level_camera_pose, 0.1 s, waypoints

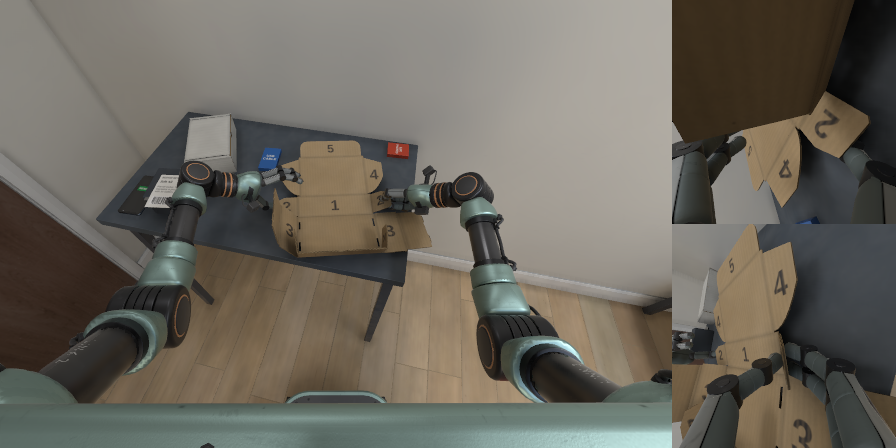R 140 623 516, -67 61 42, 71 70 12, 0, tips 0 -9 145, 12 7 147, -12 9 147. L -128 600 526, 81 50 31, -46 87 -17, 92, tips 0 59 146, 12 -50 147, -12 -50 146. Base. Head 0 55. Camera 1444, 0 82 57, 100 0 0
R535656379433561542571570512000t500500500i500500500m500500500 L468650381581550531454587483092t500500500i500500500m500500500 B500500500 E500500

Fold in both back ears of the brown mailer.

R539650376433564538571571505012t500491500i500509500m500508500 L468652381580554526449584483081t500502500i500516500m500515500 E504500
